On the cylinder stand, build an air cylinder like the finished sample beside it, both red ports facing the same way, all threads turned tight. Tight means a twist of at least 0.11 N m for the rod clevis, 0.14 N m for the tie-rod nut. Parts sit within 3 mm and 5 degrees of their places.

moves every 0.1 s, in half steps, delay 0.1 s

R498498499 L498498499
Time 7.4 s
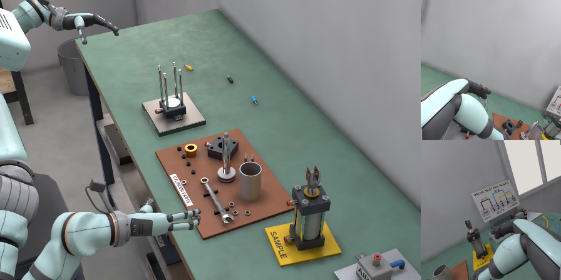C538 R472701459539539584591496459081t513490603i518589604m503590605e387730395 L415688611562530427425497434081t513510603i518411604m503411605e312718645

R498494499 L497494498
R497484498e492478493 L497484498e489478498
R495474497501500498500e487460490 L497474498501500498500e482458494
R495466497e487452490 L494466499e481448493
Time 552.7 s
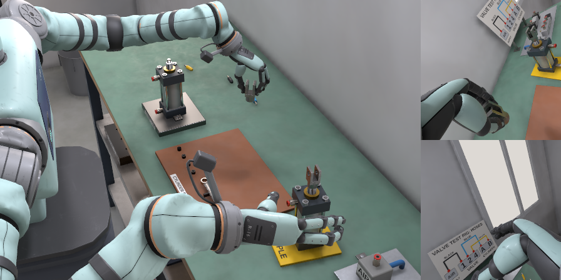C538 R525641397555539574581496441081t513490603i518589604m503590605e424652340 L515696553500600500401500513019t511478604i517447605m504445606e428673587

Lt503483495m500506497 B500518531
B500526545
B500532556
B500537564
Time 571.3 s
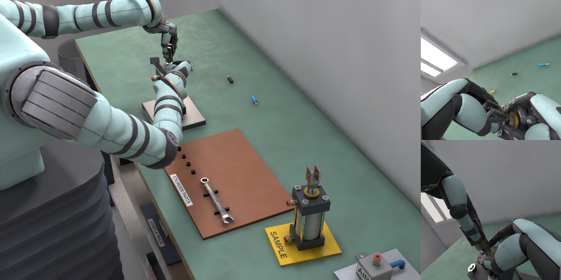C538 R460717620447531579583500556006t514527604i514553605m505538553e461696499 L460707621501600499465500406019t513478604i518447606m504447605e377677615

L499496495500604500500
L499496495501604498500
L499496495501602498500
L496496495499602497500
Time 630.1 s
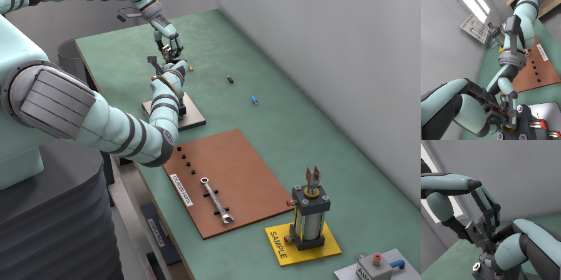C538 R458717621447531579583500555003t514530603i514552605m505538553e459696500 L459708619502600499415502552018t508479604i518449606m503447606e368659625

Rt499488501i499510500m500499504 Lt503484496i500511497
Rt499484502i499513501m500500505 Lt503485496i499510497m501508497
Rt499486502i499513501m500500505 Li499509497
Rt500494501i500504501m500500505 Lt503485496
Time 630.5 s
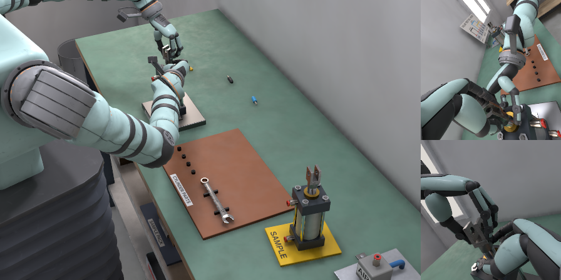C538 R459717621447531579583500555016t513521603i513560605m505537556e459696500 L459708619502600499415502552019t509479604i519449606m503447606e368659626

Ri500499500m500499504 Lt504485496
Rt500501500m500499504
hold
Rm500500501 Lt504485496
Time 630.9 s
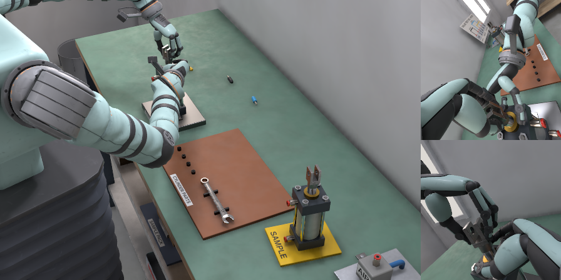C538 R458717621447531579583500555023t513515604i513564605m505536562e459696500 L459708620501600499415502552019t509480604i519449606m504447606e368659626

hold
Lt505485496
L499496497500498500500t505485497
L499496497500480500500
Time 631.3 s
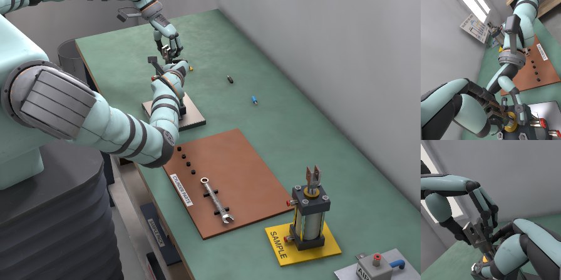C538 R458717621447531579583500555023t513515604i513564605m505536562e459696500 L459708620501600499415502552019t510480604i519449606m504448606e368659626

L499498497500458500500
L499498497500448500500
L500496496500446500500
L500498496499446502500t506485497m500506498
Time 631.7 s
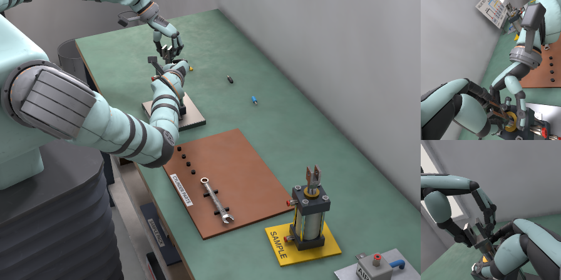C538 R458717621447531579583500555023t513515604i513564605m505536562e459696500 L459708620501600500403501523019t511480605i519449606m504448606e365656627

L501498498499446502500
L501498498500444500500
L499498497500444500500
L500498496500446500500
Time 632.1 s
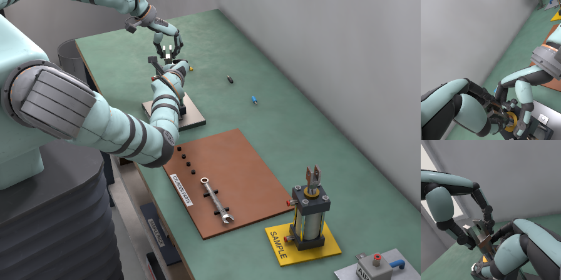C538 R458717621447531579583500555023t513515604i513564605m505536562e459696500 L460708620501600499402501481019t512480605i519449606m504448606e364654627

L499498497500448500500
L499498497500464500500
L500498496502486501500
L500498496502496501500
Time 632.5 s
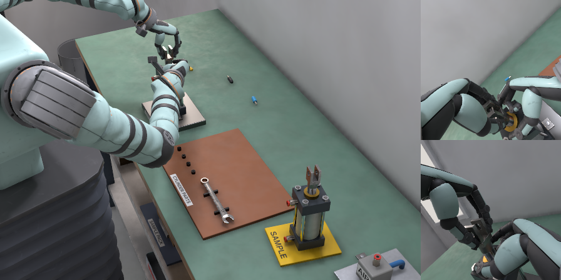C538 R458717621447531579583500555023t513515604i513564605m505536562e459696500 L460708620502600499412501452019t512480605i519449606m504447606e366656627

Lt506485496i498509497
Rt500501500i500499500 Lt506482495i498510497m500507497
Rt500505500i500495500 Lt507472489i498517493m500511495
Lt507461481i498526488m500515493
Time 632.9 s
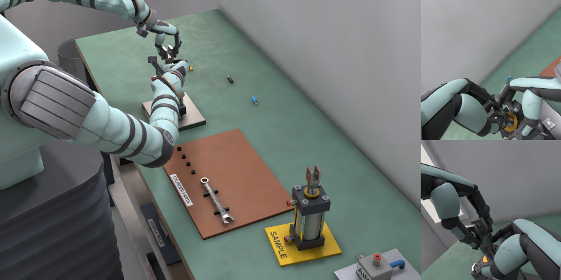C538 R458717621447531579583500555023t513515604i513564605m505536562e459696500 L460708620501600500412501452019t513480605i518448606m503448606e367656627

Ri500496500 Li498526487m501515493
Rt500504500i500496500 Li498527487
Rt500504500i500496500 Lt506462481
Rt500504500i500496500
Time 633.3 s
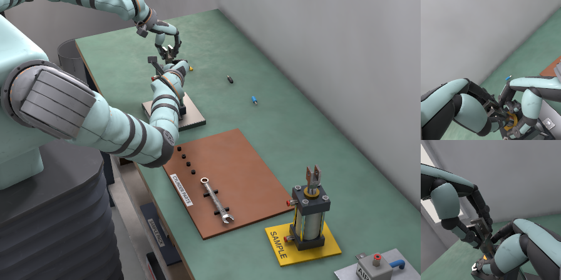C538 R458717621447531579583500555015t513520604i513559605m505536562e459696500 L460708620501600500413501452017t514478605i518448606m503448605e367656627

Rt500504500i500495500
Rt500504500i500495500
Rt500504500i500495500
Rt500504500
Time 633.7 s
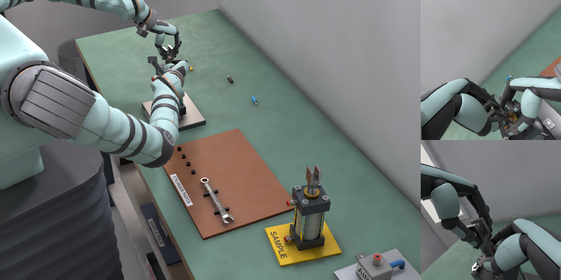C538 R458717621447531579583500555007t513525604i513553606m505536562e459696500 L460708620501600500413501452017t514478605i518448606m504448605e367656627

Rt500504500i500500499
Rt500504500i500501500
Rt500503499i501495499
Rt501515494i503482494m500500498
Rt502518492i504478491m500500497
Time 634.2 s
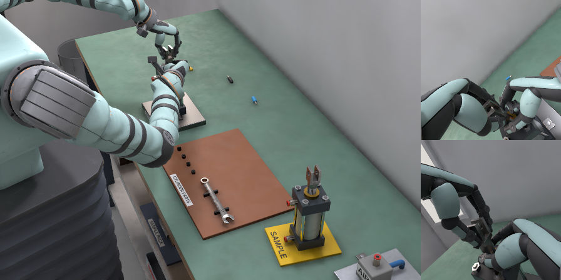C538 R458717621447531579583500555004t513528605i513553606m505536562e459696500 L460708620501600500413501452017t514478605i518448606m504448605e367656627

Rt501517493i503481492
Rt502519492i504478490m500500497
Rt503523489i505476488
Rt503526487i505473485m500500497
Rt504529485i506471483
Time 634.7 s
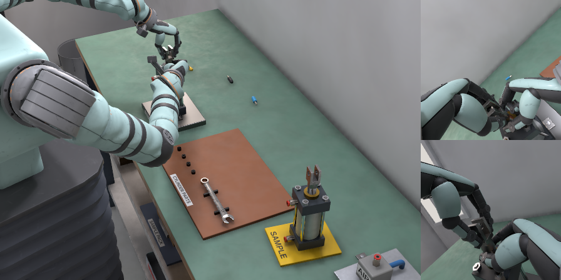C538 R458718621447531579583500556000t513531603i514549605m505537558e459696500 L460708620501600500413501452017t514478605i518448606m504448605e367656627

Rt504531482i507468480m500500497 L499496495500502500500
L499498495500518500500
Ri506471481m500500498 L500500493502540501500
Rm500500498 L498502492502552501500t503462481i498527486
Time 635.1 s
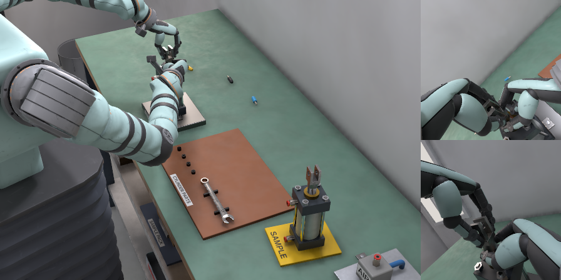C538 R457718622447531579583500556000t514534602i514546604m506537555e458696500 L460708620501600499410501457017t516478604i518448606m504449605e366656627

L498504492500554500500
L498502492500536500500t499463481i498529485m500512494
Ri506472482m500501499 L499502490t496464482
hold
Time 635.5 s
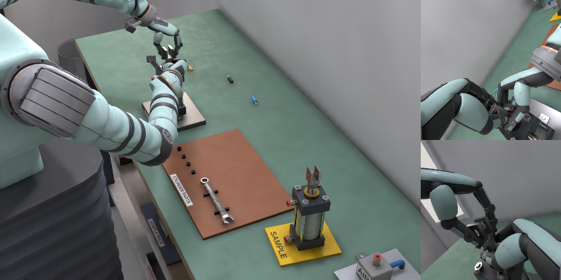C538 R457718622447531579583500556000t514534602i514545603m506537554e458696500 L460708621502600499401502490016t521477604i518447606m504451605e364654627

hold
R500494493 L500496493500500500500t494464482
hold
hold
